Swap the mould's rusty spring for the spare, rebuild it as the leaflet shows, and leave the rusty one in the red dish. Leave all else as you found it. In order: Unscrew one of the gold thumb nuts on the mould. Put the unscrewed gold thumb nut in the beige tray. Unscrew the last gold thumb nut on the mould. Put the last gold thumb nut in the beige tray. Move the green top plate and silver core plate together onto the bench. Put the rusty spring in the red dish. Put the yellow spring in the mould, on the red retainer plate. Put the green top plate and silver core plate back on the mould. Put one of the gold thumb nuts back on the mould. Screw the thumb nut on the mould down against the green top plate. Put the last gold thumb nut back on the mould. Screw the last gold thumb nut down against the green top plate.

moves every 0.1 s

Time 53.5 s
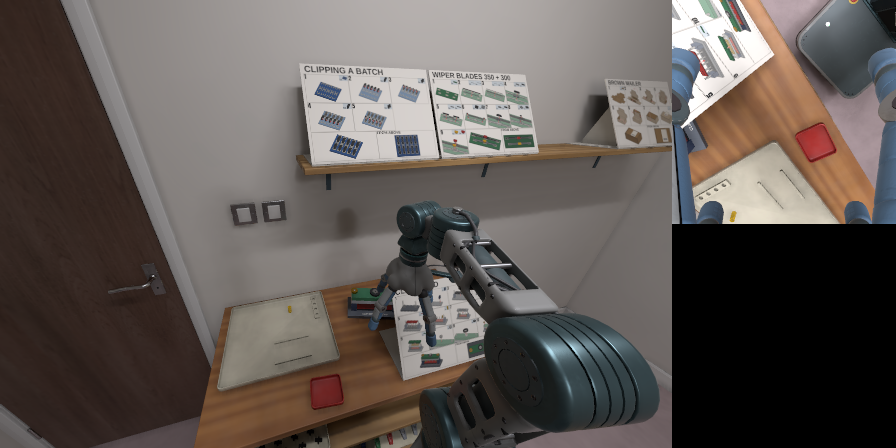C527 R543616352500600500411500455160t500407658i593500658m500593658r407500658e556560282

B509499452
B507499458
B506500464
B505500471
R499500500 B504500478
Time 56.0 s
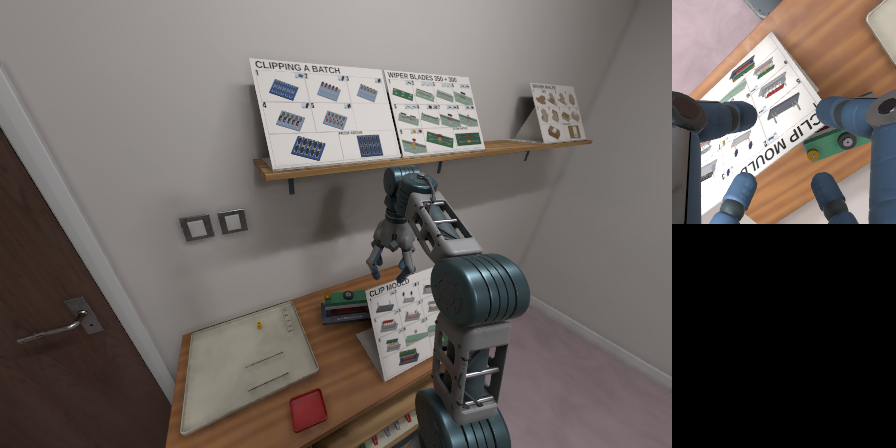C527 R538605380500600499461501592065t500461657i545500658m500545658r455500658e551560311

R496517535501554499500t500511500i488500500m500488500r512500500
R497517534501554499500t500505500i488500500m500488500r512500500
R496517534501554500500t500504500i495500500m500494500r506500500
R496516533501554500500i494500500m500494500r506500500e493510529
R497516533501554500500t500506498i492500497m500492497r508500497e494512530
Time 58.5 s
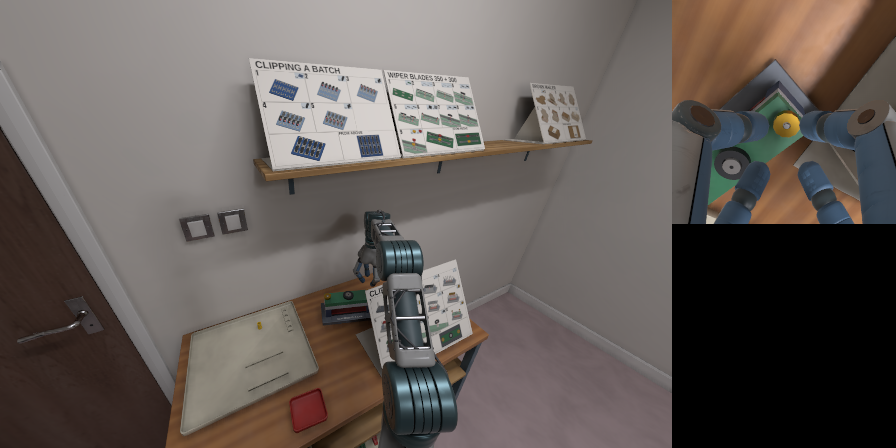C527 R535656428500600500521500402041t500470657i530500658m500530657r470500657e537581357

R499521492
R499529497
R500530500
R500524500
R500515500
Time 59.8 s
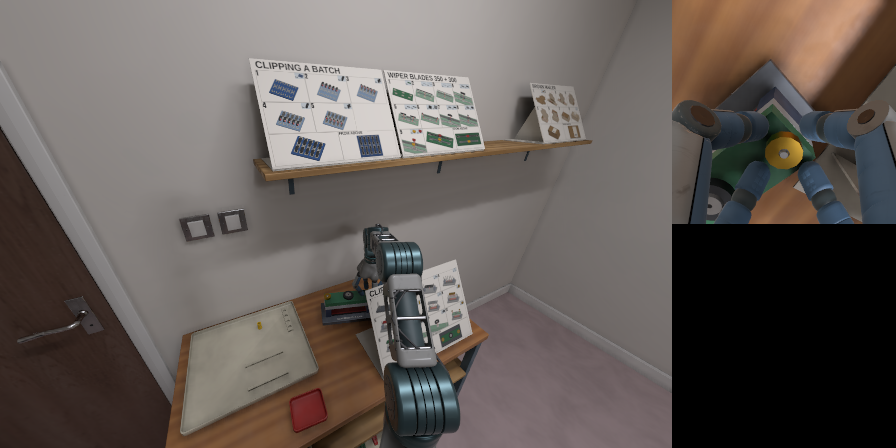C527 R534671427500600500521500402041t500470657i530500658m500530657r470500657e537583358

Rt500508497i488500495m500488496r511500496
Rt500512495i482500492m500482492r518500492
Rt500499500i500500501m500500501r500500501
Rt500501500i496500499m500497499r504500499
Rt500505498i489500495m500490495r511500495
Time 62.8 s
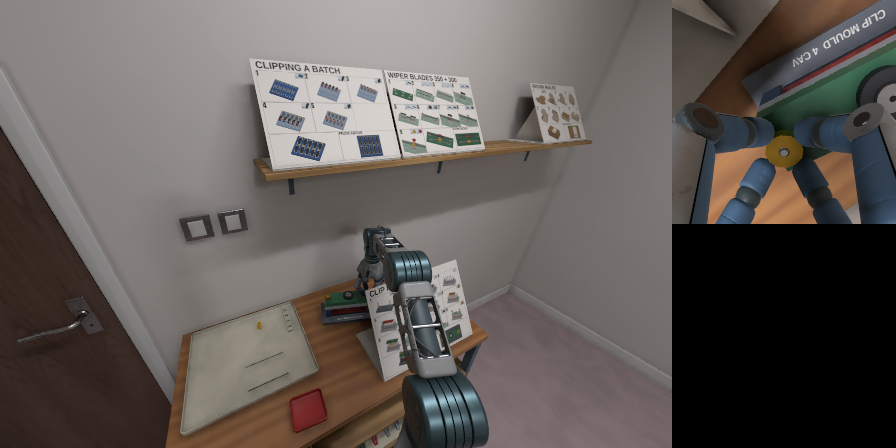C527 R534670427500600500467500595030t500475655i525500656m500524655r476500655e542589357

R500500500500552500500t500492501i508500501m500509501r491500501e499499501
R499500500500554500500t500493502i508500502m500508502r492500502
R500500500500554500500t500495502m500506502r494500502
R500500500500553500500
R500500500500553500500m500502501
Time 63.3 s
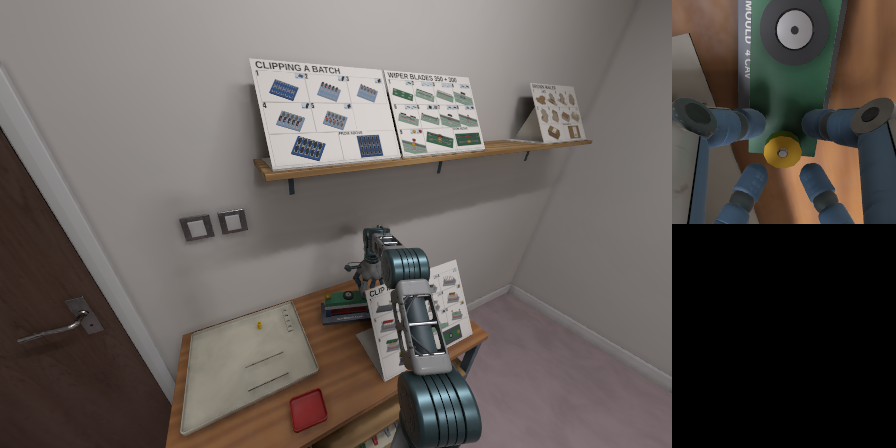C527 R534670427500600500561500579046t500467657i532500657m500532657r467500657e541587357

R500500499500553500500t500499500i501500500r499500500e499499501
R499500499500553500500i501500500r499500500
R501500500500553500500i501500500m500501500
R500500500500553500500
R499499500500553500500
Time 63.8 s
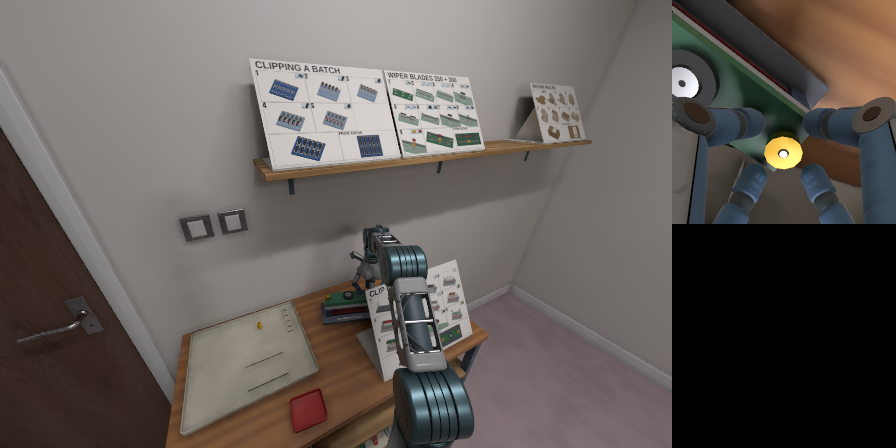C527 R534671427500600500600500502048t500466657i534500657m500534658r466500657e540585358

R500499500500553500500
R500500500500553500500t500505500i495500500m500495500r505500500e499499500
R500500500500554500500
R501500500500550500500t500510500i490500500m500490500r510500500
R499500500500531500500t500504500i497500500m500496500r503500500
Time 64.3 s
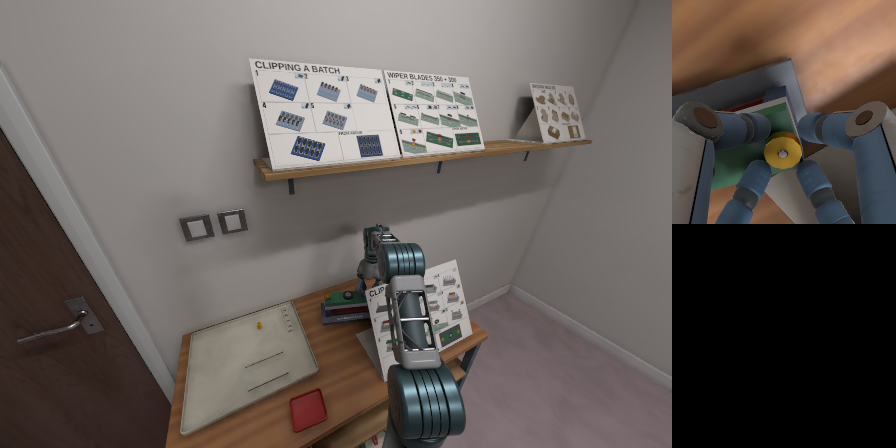C527 R534670427500600500558500418037t500472658i528500657m500528658r472500657e538584358

R499500500500511500500t500504499i493500498m500493498r506500498
Rt500505500i496500500m500495500r504500500
Ri496500500
Ri497500501m500500501r503500501
Rt500502499i498500499m500496498r502500499
Rt500506497i491500496m500489495r509500496
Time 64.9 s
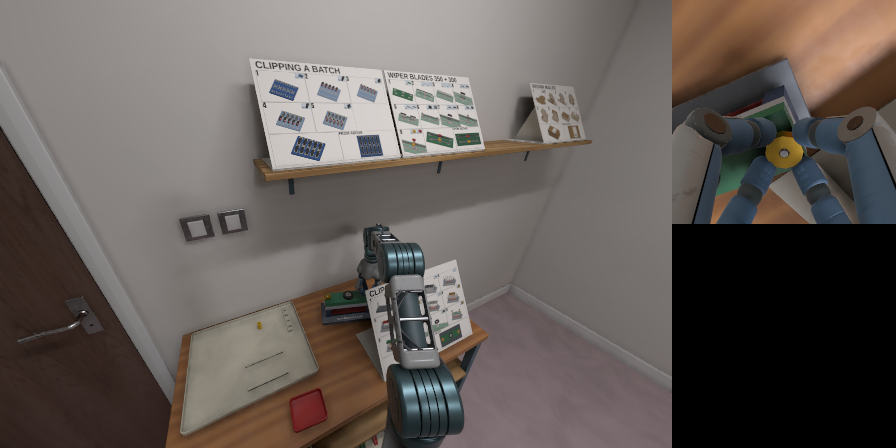C527 R534670427500600500549500413026t500478658i522500658m500523658r477500658e538584358

Rt500511494i485500492m500482491r516500492
Rt500511494i483500491m500482491r517500491
Ri484500492r516500492
hold
hold
hold
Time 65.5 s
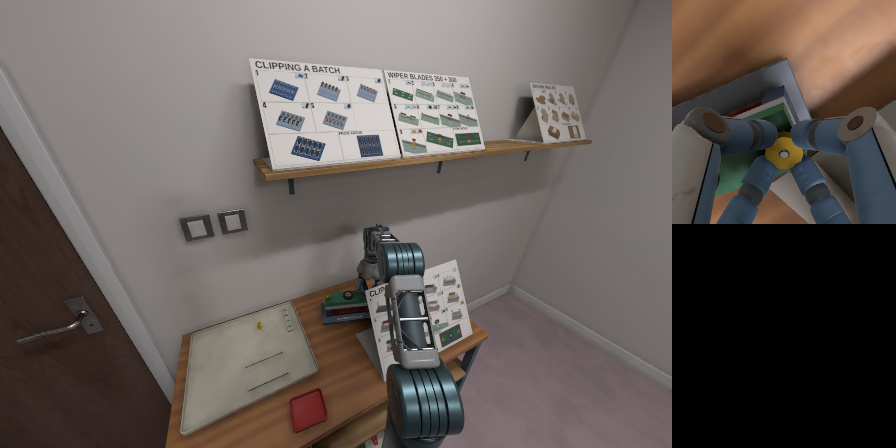C527 R534670427500600500550500413023t500479656i521500656m500521657r479500656e538584358

R500499499500478500500
R500499499500456500500
R500499499500447500500
R500499499500446500500e505504498
R500499500500446500500
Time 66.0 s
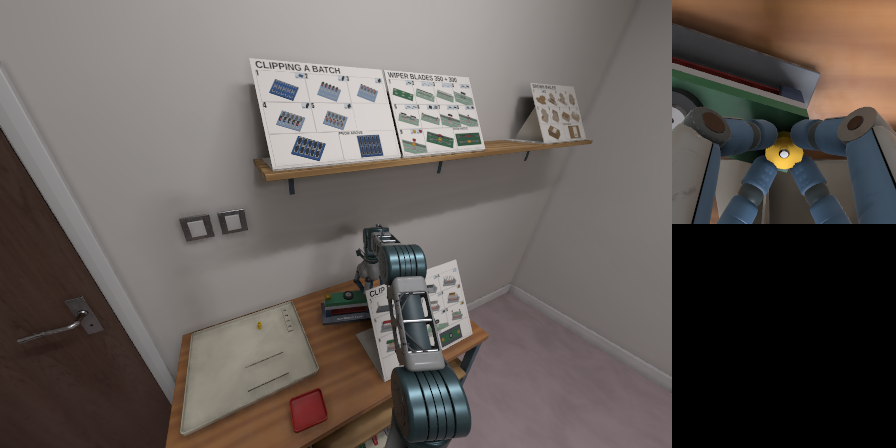C527 R534670427500600500594500467023t500479656i521500656m500521657r479500656e539585358

R500499500500446500500
R500499500500446500500
R500499500500446501500
R500499500500446501500e505505499
R500499500500446500500
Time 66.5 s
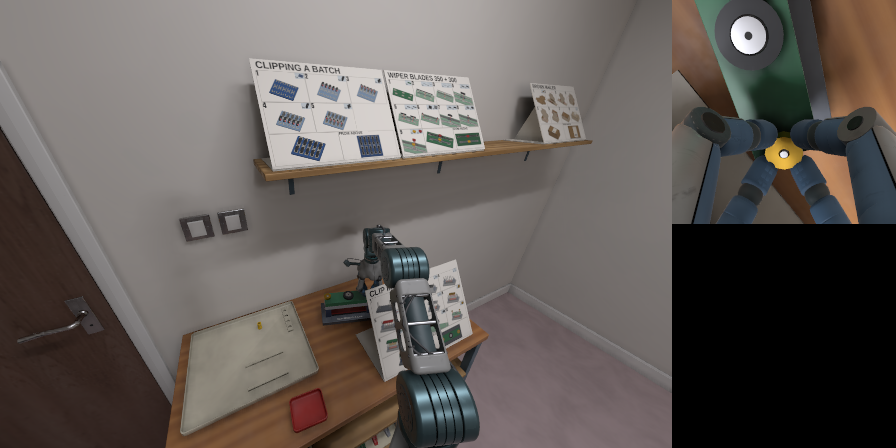C527 R534670427500600500572500569023t500479656i521500656m500521657r479500656e541586357

R500499500500446500500
R500499500500446500500
R500499500500446500500
R500499500500446500500e503505499
R500499500500446500500
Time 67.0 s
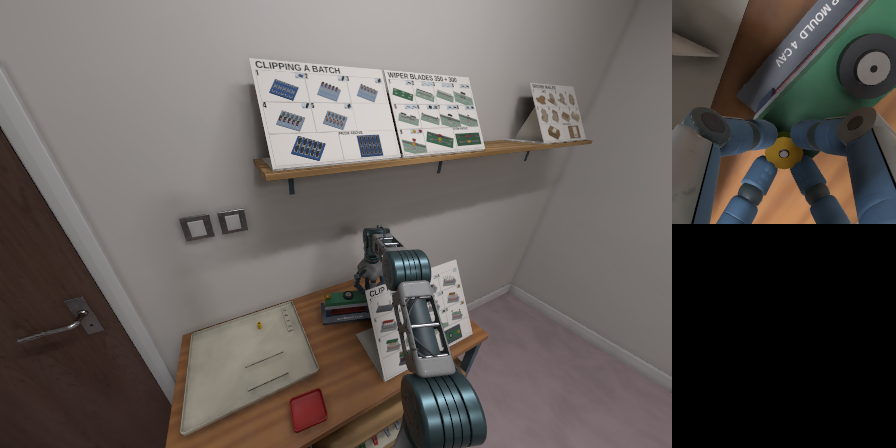C527 R534670427500600500480500598023t500479656i521500656m500521657r479500656e542588357

R500499500500450500500t500507497i488500494m500487494r512500494
R500499500500470500500t500502499i496500498m500496498r504500498
R500499500500496500500t500499500i501500500m500501500r499500500
R500500500500523500500t500497500i503500500m500503500r497500500
R500500500500543500500t500495500i505500500m500505500r495500500e500500500
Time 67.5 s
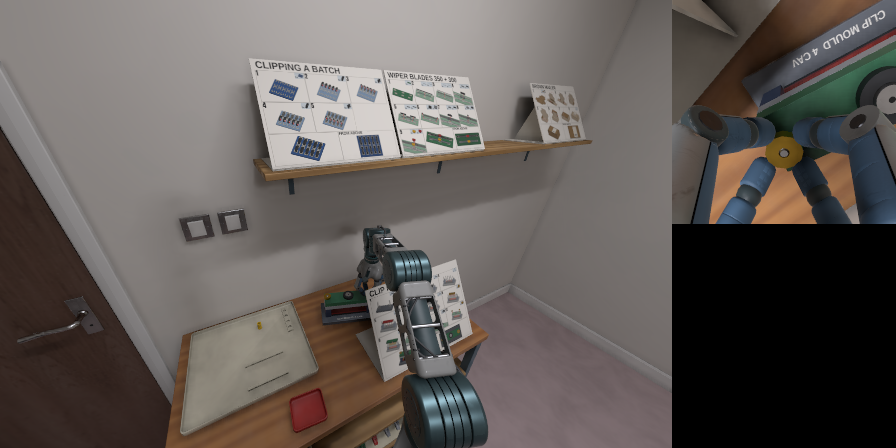C527 R534670427500600500467500595029t500476657i524500657m500524657r476500657e542588357

R500500500500552500500t500493500i507500500m500507500r493500500
R500500500500554500500
R499500500500554500500i503500501
R500500500500553500500t500499501r499500501
R501500499500553500500
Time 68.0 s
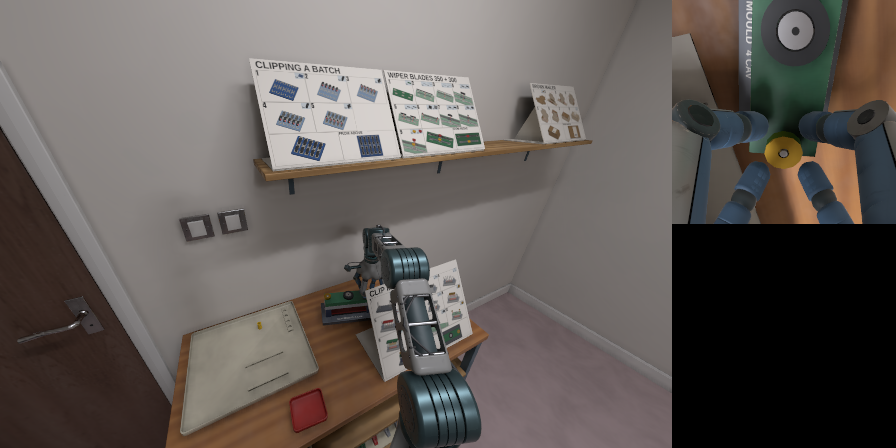C527 R534670427500600500561500579041t500470657i530500657m500530657r470500657e541587357

R500500500500553500500e499499500
R499499500500553500500
R501499500500553501500
R500500500500553501500
R499500500500554500500
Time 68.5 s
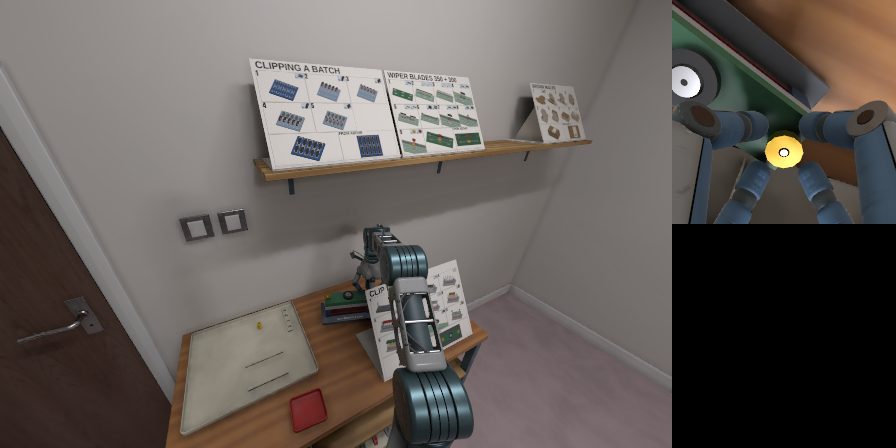C527 R534670427500600500600500492041t500470658i529500658m500530657r470500658e540585358

R500500500500554500500e498497500
R500500500500553500500t500506500i495500500m500495501r506500500
R501500500500553500500m500489501
R499500500500549499500t500506500i495500500m500490500r506500500
R499500500500531499500t500506500i494500500r506500500e498500500
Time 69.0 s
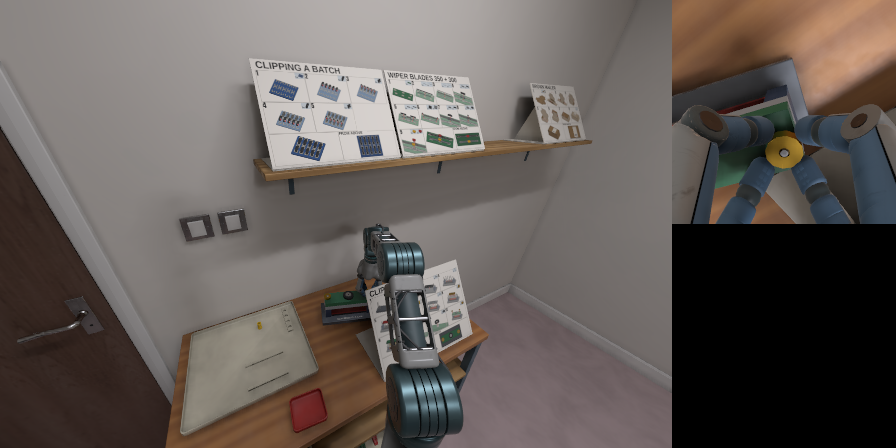C527 R534670427500600500553500415027t500477658i524500658m500522658r476500658e538583358

R500500500500512500500i495500500m500498500r505500500
Rt500503498i495500498m500493497r505500498
Rt500507496i490500495m500485493r511500494
R500500500500496500500t500509495i487500493m500482491r514500492
R500499500500477500500t500510495i485500492m500481490r515500492
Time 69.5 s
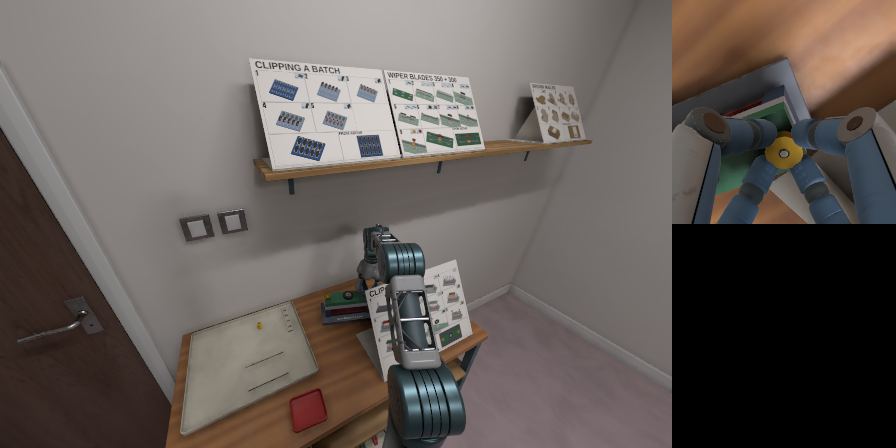C527 R534670427500600500551500414023t500479657i521500657m500521658r479500657e538584358

R500499500500457500500t500510495i485500492m500481490r516500492
R500499500500448500500
R500498500500446500500m500481490
R500498500500446500500e505505498
R500499500500446501500
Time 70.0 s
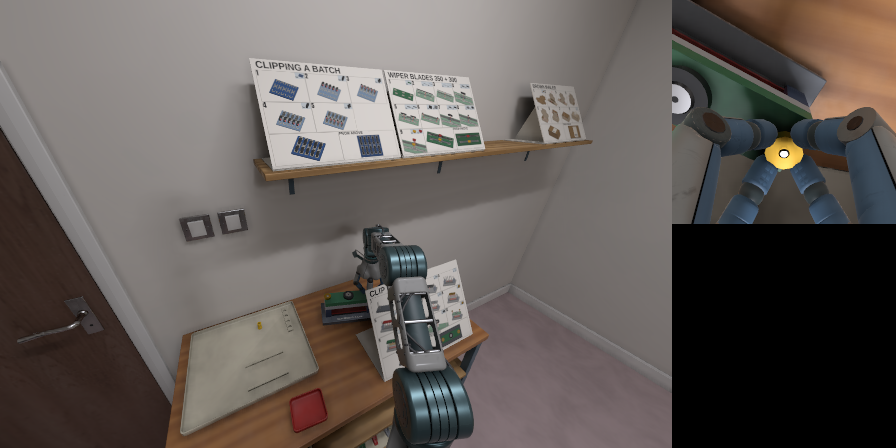C527 R534670427500600500600500496022t500479657i521500657m500521657r479500657e539585358

R500499500500446501500
R499498500500446500500
R499498500500445500500
R499499500500445500500
R500499500500446500500e504505498
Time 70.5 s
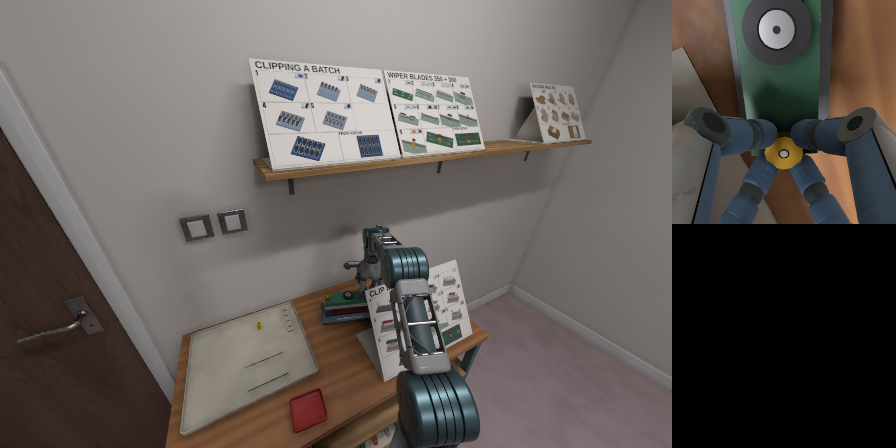C527 R534670427500600500556500583022t500479657i521500657m500520657r479500657e540587357

R500498500500446500500
R500498500500446501500
R499499500500446500500
R499498500500446500500
R500498500500450500500t500508496i489500494m500485493r512500494e502504499
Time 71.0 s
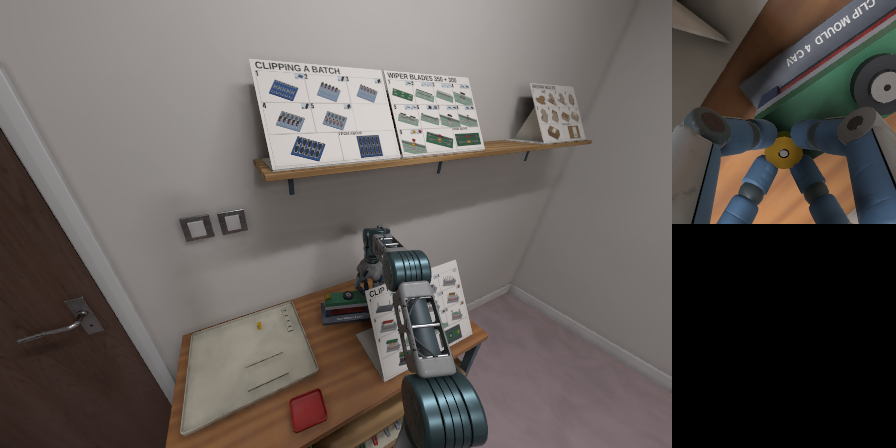C527 R534671427500600500461500592022t500479657i521500657m500520657r479500657e542589357

R500499500500470500500t500503499i496500498m500495498r504500498
R500499499500496500500t500499500i501500500m500501500r499500500
R499499500500523500500t500497500i503500500m500503500r497500500
R499499500500543500500t500495500i505500500m500505500r495500500
R500500499499552500500t500493500i508500500m500509499r493500500
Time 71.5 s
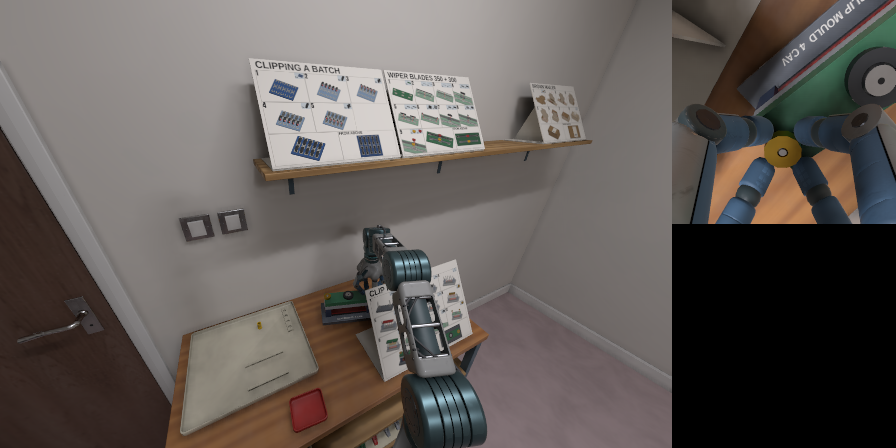C527 R534670427500600500486500599032t500474657i525500657m500525658r475500657e542588357

R500500499499554500500t500493500i506500501m500506500r493500500e499499501
R500500500500554500500t500497500r496500500
R501500500500553500500i501500500m500501500r499500500
R501500500500553500500
R501500500500554500500e500498500
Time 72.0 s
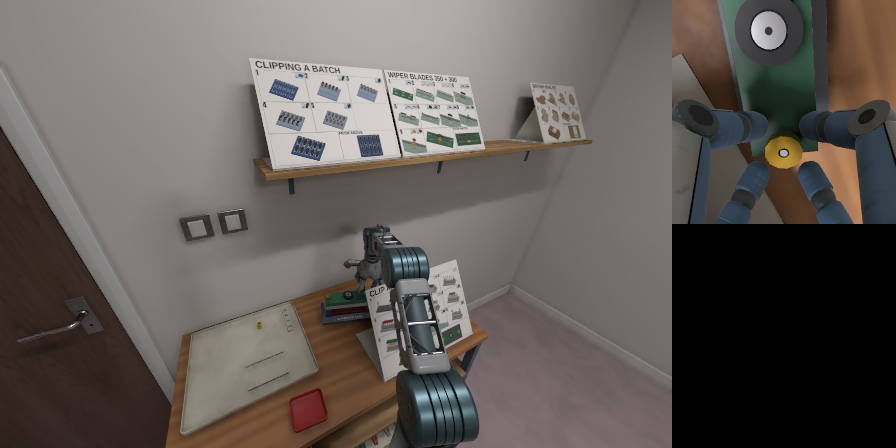C527 R534670427500600500569500573041t500470657i530500657m500530657r470500657e541586357

R500500500500554500500
R501500500500553500500
R500500500500553500500
R499500500500553500500
R499500499500553500500e498498500
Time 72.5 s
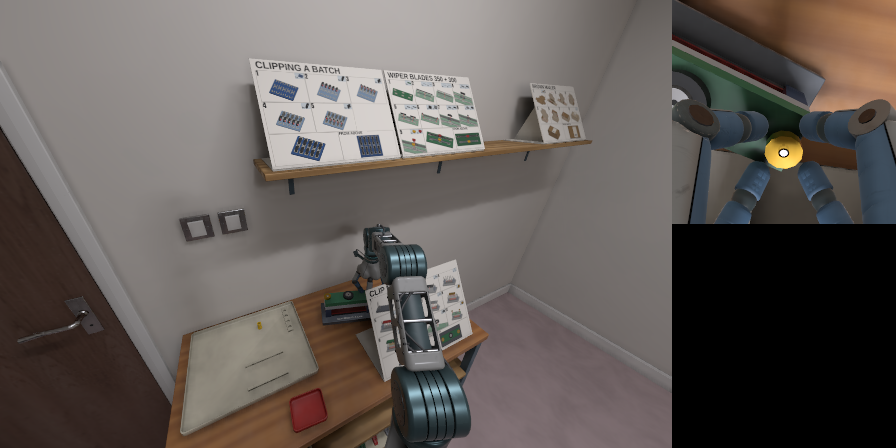C527 R534670427500600500598500482041t500470657i530500657m500530657r470500657e539585358

R499500500500553500500t500505500i495500500m500494500r505500500
R500500500500553500500t500502500i499500500m500498500r501500500
R500500500500550500500t500504498i493500497m500492497r507500497
R500500500500531499500t500504500i496500500m500495500r504500500
R500500500500511499500t500503501i497500501
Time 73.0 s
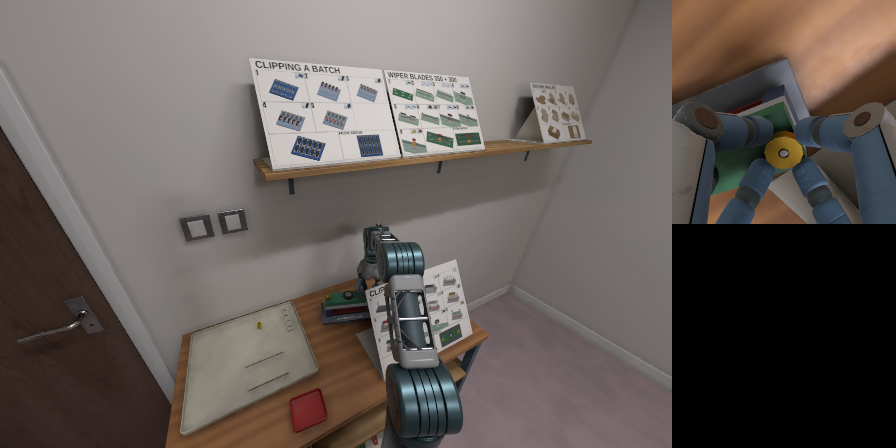C527 R534670427500600500550500413028t500476657i524500656m500523657r476500656e538583358

hold
R500500500500500500500t500504501i497500501m500497501r503500501
Rt500504500i496500500m500501500r504500500
Rt500502498i496500498m500496498r503500498
R500500500500496500500t500506496i490500495m500488494r509500495
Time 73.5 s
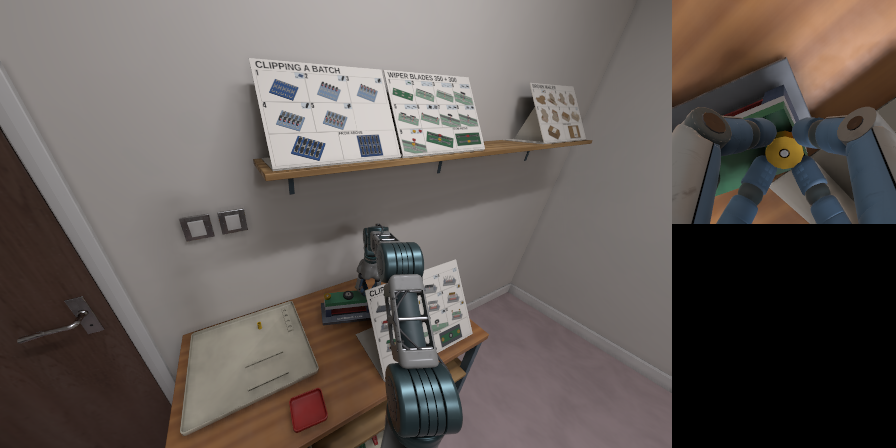C527 R534670427500600500549500413026t500478658i522500658m500523658r478500657e537583358

R500499500500477500500t500510495i484500492m500482491r515500492e504503499
R500499500500458500500t500510495i484500492m500482491r516500492
R500499500500448501500r515500493
R499498500500446501500
R499498500500446500500
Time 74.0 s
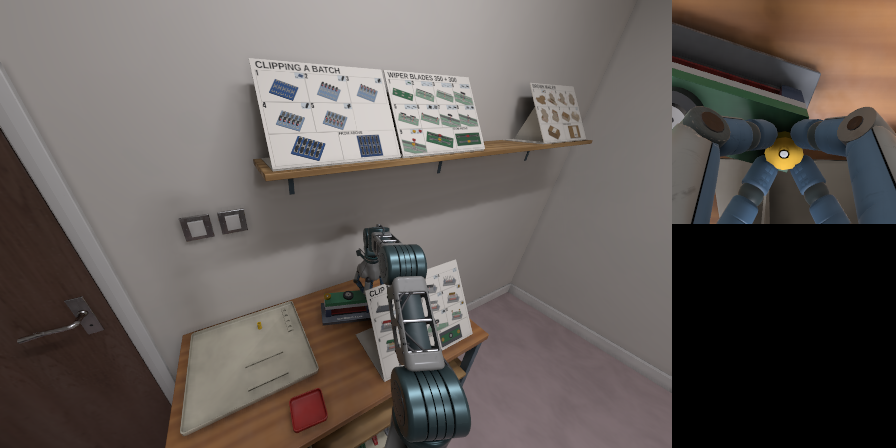C527 R534670427500600500597500477022t500479656i521500657m500521657r479500656e539585358

R499498500500446500500e503504498
R499498500500446500500
R500498500500445501500
R500498500500446501500
R499498500500446500500
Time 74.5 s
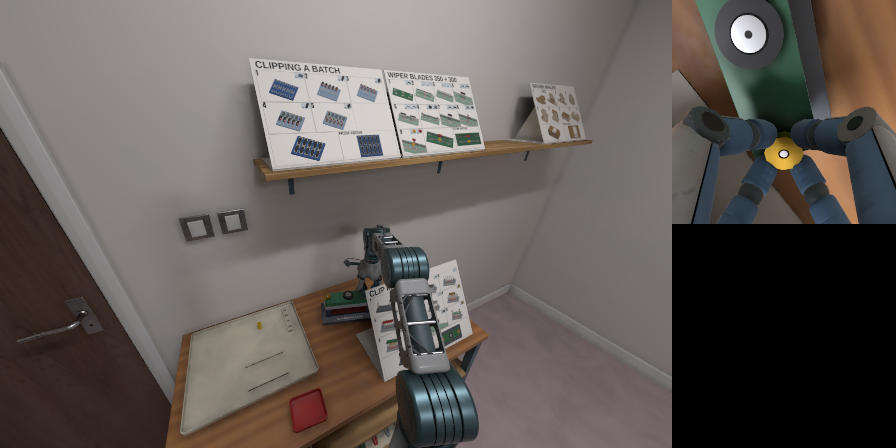C527 R534670427500600500572500569023t500479656i521500657m500521657r479500656e541586357

R499498500500446500500e503505498
R499498500500446500500
R500498500500446500500
R499498500500446500500
R499498500500446500500
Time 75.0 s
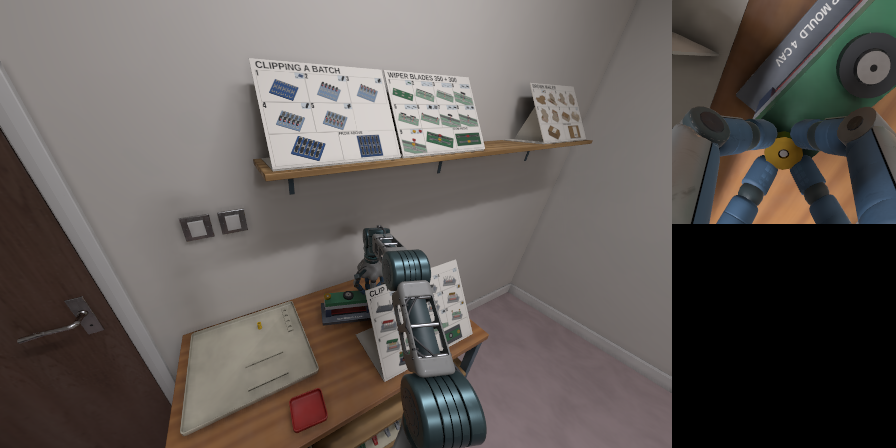C527 R534670427500600500490500600023t500479656i521500656m500520657r479500656e542588357

R500498500500450500500t500507497i488500494m500487494r511500494e503506499
R500498500500470500500t500502499i496500498m500496498r504500498
R500499500500495500500t500499500i501500500m500501500r499500500
R499499500500523500500t500497500i503500500m500503500r497500500
R499499499500544500500t500495500i505500500m500505500r495500500
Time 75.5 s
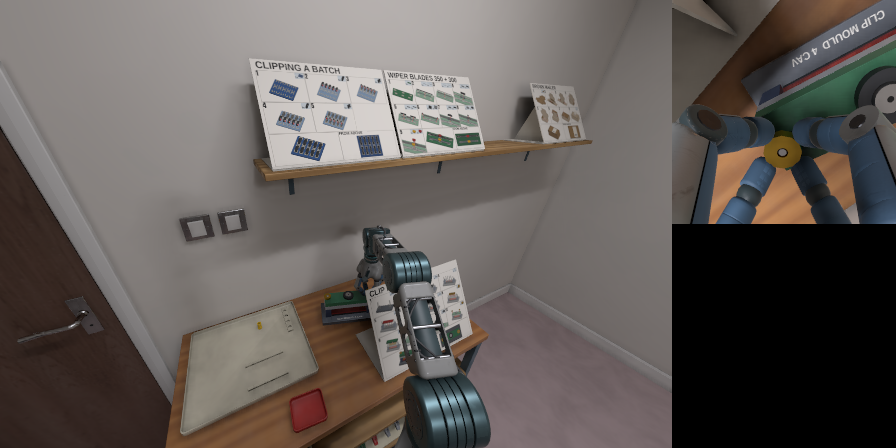C527 R534670427500600500467500594028t500475657i523500657m500523657r476500657e542589357

R501500499500553500500t500494500i507500500m500508500r493500500
R501500499500553500500t500495500m500506500r493500500
R501500500500553500500t500497501r496500501
R500500500500554500500r499500501e499499500
R500500500500554500500
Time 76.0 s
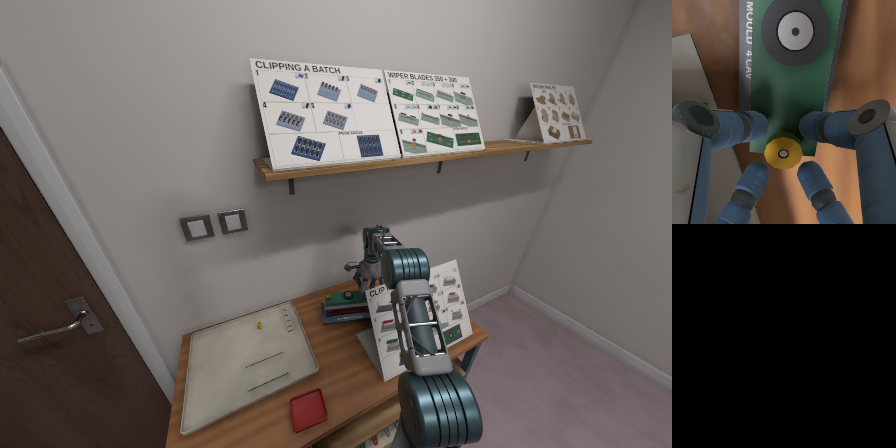C527 R534670427500600500553500585041t500470657i530500657m500529657r469500657e541587357

R501500500500553500500
R500500500500553501500
R499500500500553501500
R500499500500553500500e499498500
R499500499500553500500
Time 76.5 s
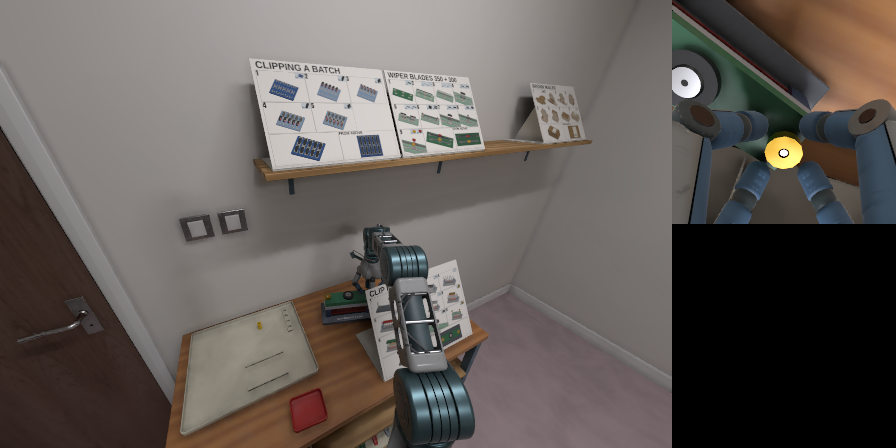C527 R534670427500600500600500492041t500470658i530500657m500529657r470500658e540586358

R500500500500553500500
R500500500500553500500t500506500i495500501m500495501r506500500
R499500500500553500500t500502499i499500500m500499500r502500499
R500500500500550500500t500505498i493500498m500493498r509500497e498499500
R500500500500532500500t500505500i495500500m500495500r505500500
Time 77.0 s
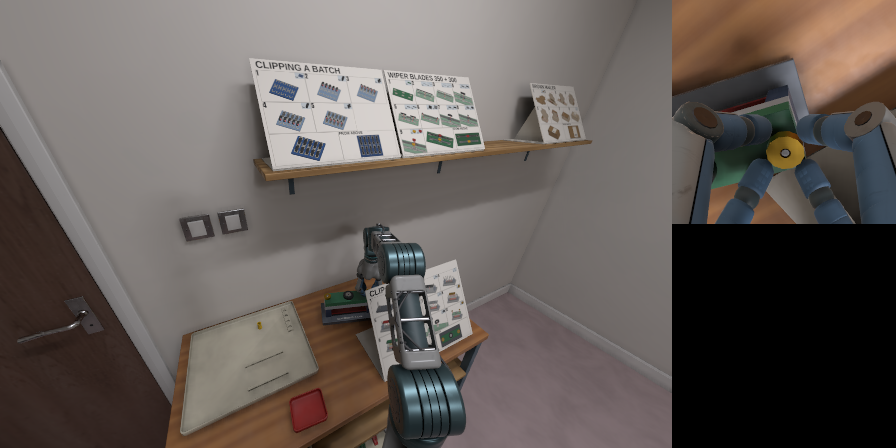C527 R534670427500600500553500415032t500475656i525500656m500525656r476500656e538584358

Rt500503501i496500501m500496501r503500501
Rt500503501i497500501m500497501r502500501
Rm500499500r501500500
R500500500t500504498i493500497m500493497r507500497
R500500500500496500500t500507496i488500494m500488494r512500494
R500500500500478500500t500507496i488500494m500487494r512500494
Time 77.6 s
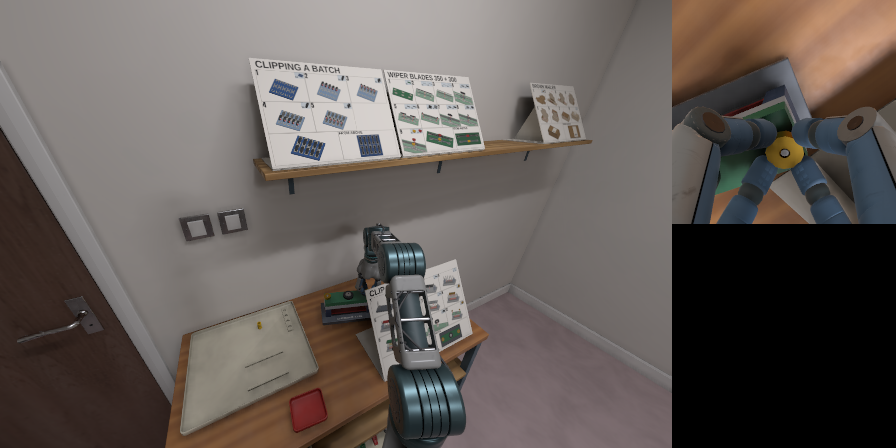C527 R534670427500600500551500414024t500479657i522500657m500522657r479500657e538584358

R500499500500458500500t500506497m500489494
R500499500500448500500m500488494
R500499500500446500500t500507497i487500494m500486494r513500494
R500499500500446500500t500509496i485500493m500485493r515500493e504504499
R500499500500446500500i484500492m500484492r516500492
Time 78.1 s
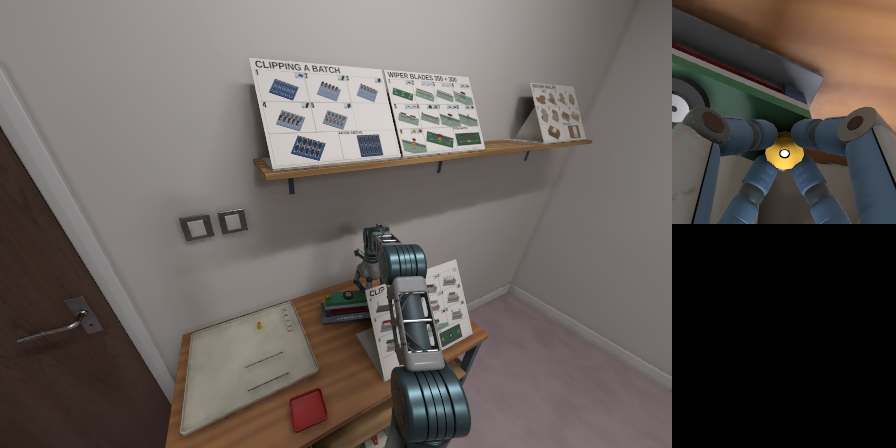C527 R534670427500600500599500486023t500479656i521500657m500521657r479500656e540585358

R500499500500446500500
R500499500500446500500
R500499500500445500500e504505499
R500499500500445500500
R500499500500446500500
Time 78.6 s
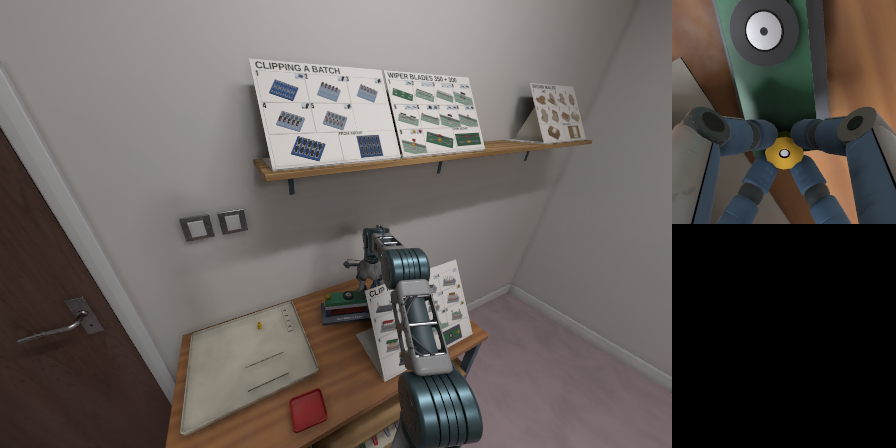C527 R534670427500600500564500577023t500479656i521500657m500521657r480500656e541587357

R500499500500446500500
R500499500500446500500
R499499500500446500500e502505500
R499499500499446500500
R499499500500450500500t500507497i488500494m500488494r512500494
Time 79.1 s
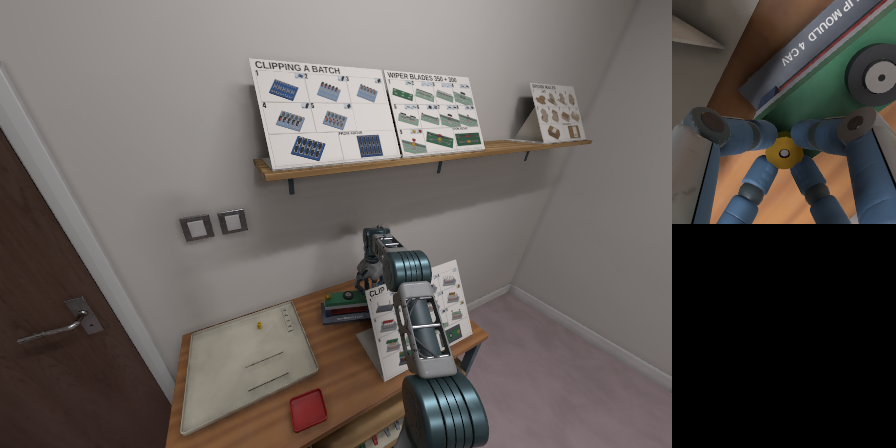C527 R534670427500600500480500598023t500479656i521500657m500521657r480500656e542589357

R499499500500471500500t500502499i496500498m500496498r504500498
R499499500500496500500t500499500i501500500m500501500r499500500
R500499500500523500500t500497500i503500500m500503500r497500500
R500499500500543500500t500495500i505500500m500505500r495500500e500499500
R500500500500552500500t500493500i507500500m500507500r493500500
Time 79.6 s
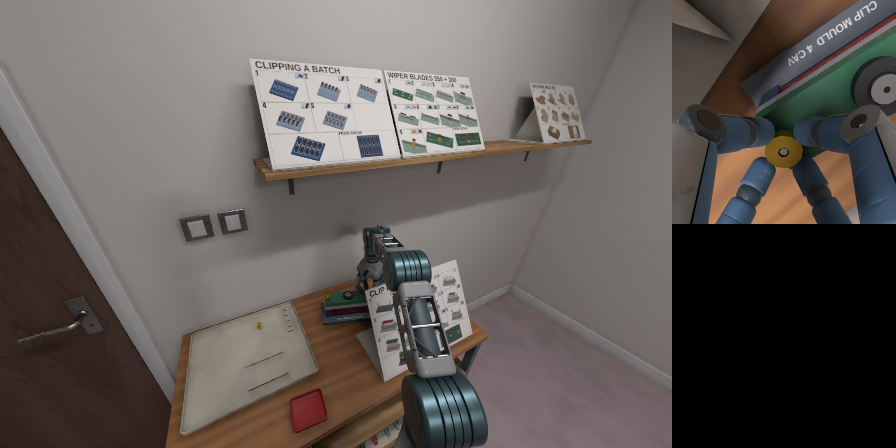C527 R534670427500600500477500597030t500475657i524500657m500524657r476500657e542589357

R500500500500553500500t500493500r493500500
R500500499500554500500t500497501r496500501
R500500500500554500500
R500500500500553500500e499500501
R501500500500553500500
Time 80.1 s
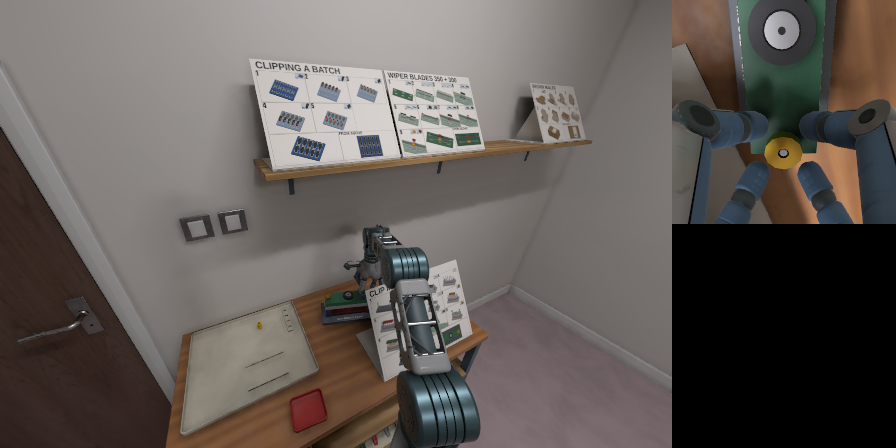C527 R534670427500600500569500573041t500470657i530500657m500530657r470500658e541587357

R501500499500553500500m500500501
R500500500500553500500
R500500500500554500500
R500499500500554500500e499498500
R500500500500553500500
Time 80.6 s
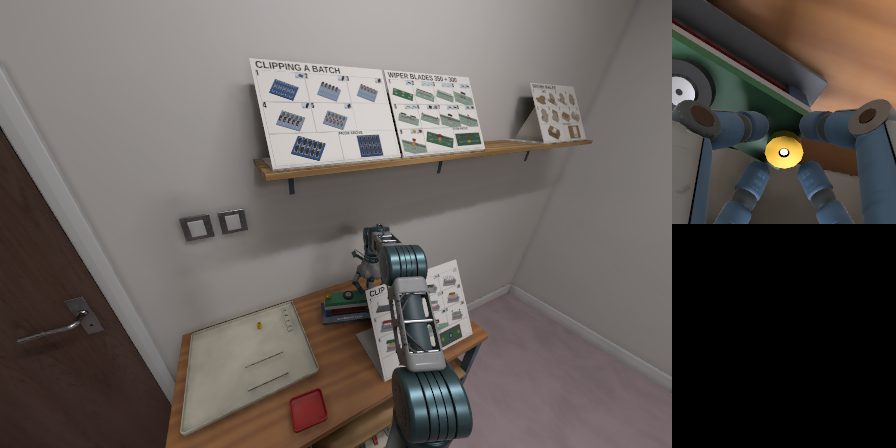C527 R534670427500600500598500482041t500470657i530500657m500530658r470500658e540585358

R500500500500553500500t500506500i495500501m500494500r506500500
R499500500500553500500t500510500i489500501r511500500
R499499500500549499500t500505500i490500500m500494500r506500500
R500499500500531499500t500505500m500494500r506500500
R500500499500512500500t500503499i496500498m500496498r504500498
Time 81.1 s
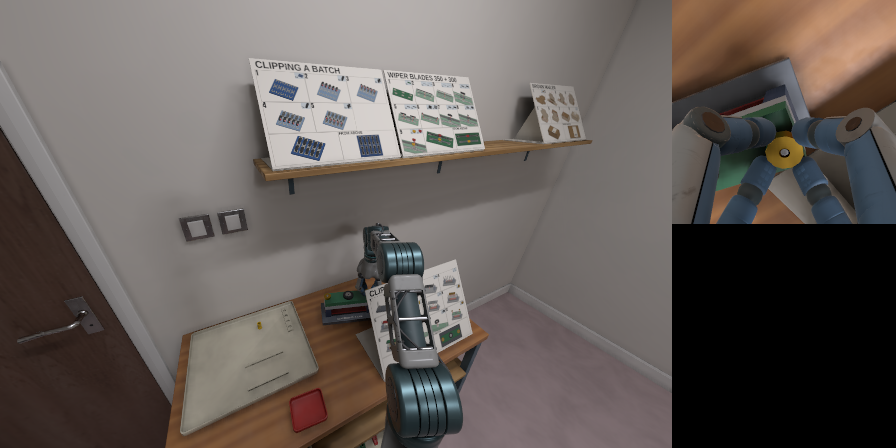C527 R534670427500600500551500414027t500478658i522500658m500523658r477500658e538583358

R500500499t500507497i490500495m500490495r510500495
Rt500508496i486500493m500488494r513500494
R500500500500496500500t500509495i484500492m500486493r515500493
R500499499500477500500t500508496i486500493m500488494r512500494e504503499
R500499499500457500500t500507497i488500494m500489495r511500495
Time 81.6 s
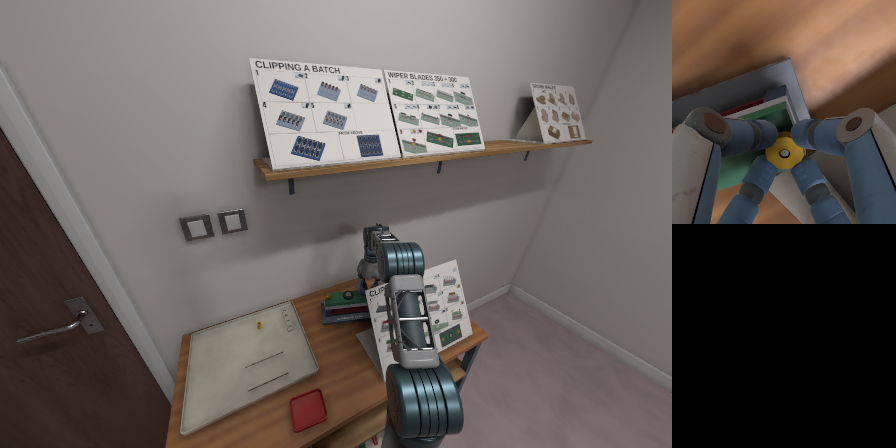C527 R534670427500600500561500420023t500480657i521500657m500521657r479500657e538584358

R500499499500448500500i487500494r512500495
R500499500500446500500t500509496i485500493m500487494r514500493
R500499500500446500500t500510495i483500491m500485493r516500492
R500499500500446500500i482500491m500484492e504504497
R500499500500446500500t500510495
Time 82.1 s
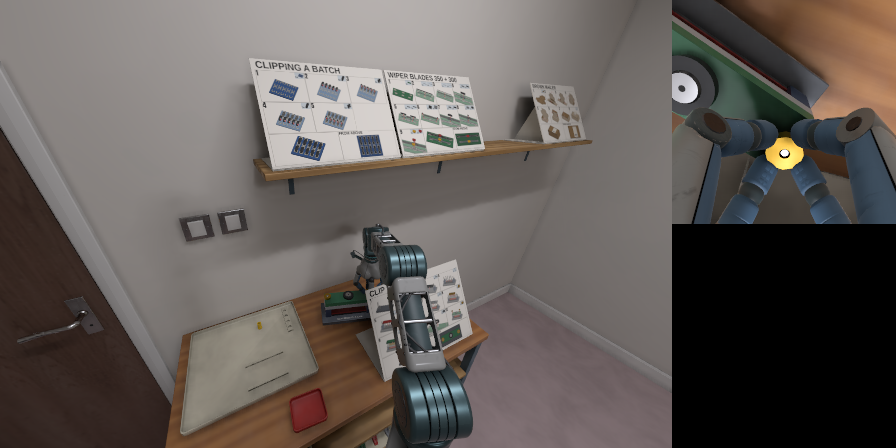C527 R534670427501600500600499506022t500480656i521500657m500521657r479500657e540585357

R500499500500445501500
R500499500500445501500
R500499500500446500500
R500499500500446500500e503505499
R500499500500446500500
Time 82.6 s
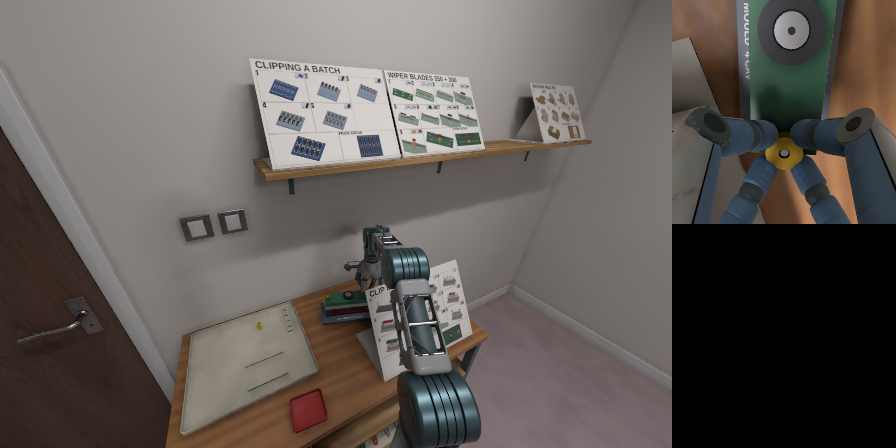C527 R534670427500600500548500588022t500480656i521500657m500521657r479500657e541587357

R500499500500446500500
R500499500500446500500
R500499500500446500500e503505500
R500499500500450500500t500508497i487500494m500488495r513500494
R500499500500470500500t500503499i495500498m500496498r504500498
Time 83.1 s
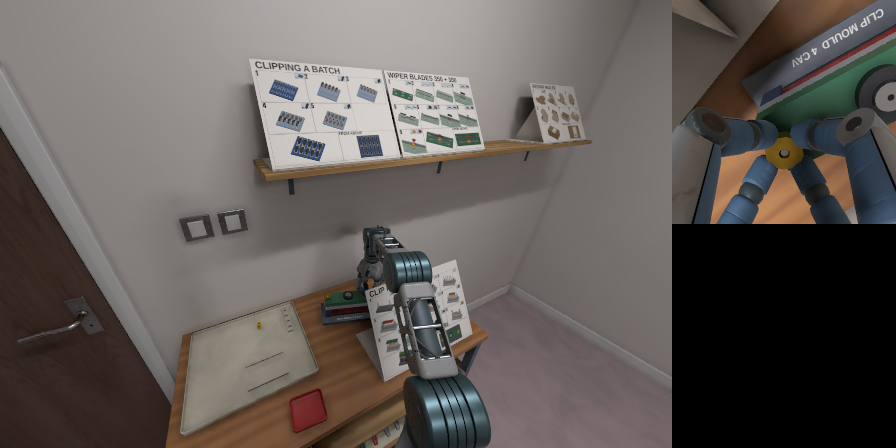C527 R534670427500600500453500588023t500480657i521500657m500521657r479500657e542589357

R499499500500496500500t500499500i501500500m500501500r499500500
R499499500500524500500t500497500i503500500m500503500r497500500
R500500500500543500500t500495500i505500500m500505500r495500500
R500500500500552500500t500492500i508500500m500508500r492500500
R500500500500553500500t500493500m500505500e499500501
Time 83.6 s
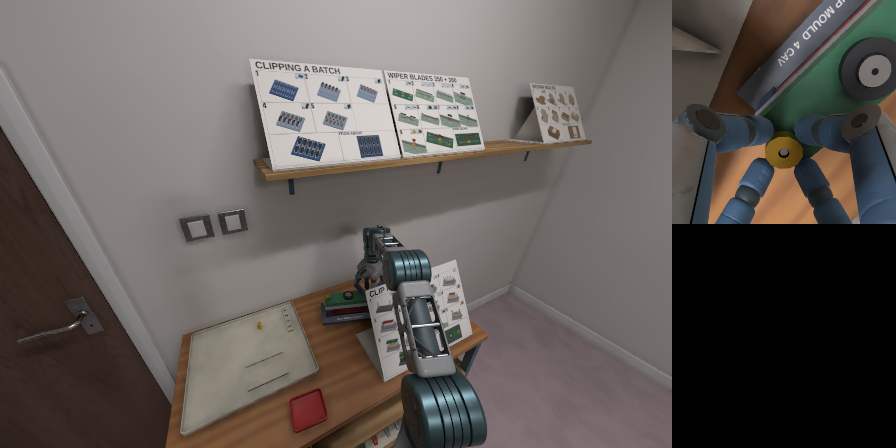C527 R534670427500600500496500600034t500473657i526500658m500527657r473500657e542588357

R500500500500553500500t500497500i504500500r497500500
R500500500500554500500i501500500
R500500500500554500500
R500500500500553500500
R501500500500553500500
